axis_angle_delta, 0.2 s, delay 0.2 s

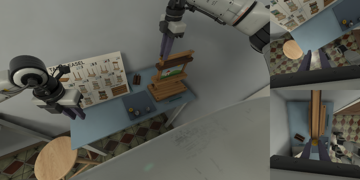R 511 -349 1036, 0 0 -100, -99 13 0, 25. L 401 129 927, 0 0 -100, -38 -92 0, 30. Base. Head -23 53. Camera 139 -29 1352, 56 -24 -80, -39 -92 0

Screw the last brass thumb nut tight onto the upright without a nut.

right position: 0.0 0.0 0.0; rotation: -0.02 -0.01 -1.00 0.7; gripper: 3.6
left position: 0.0 0.0 0.0
base: 0.0 0.0 0.0
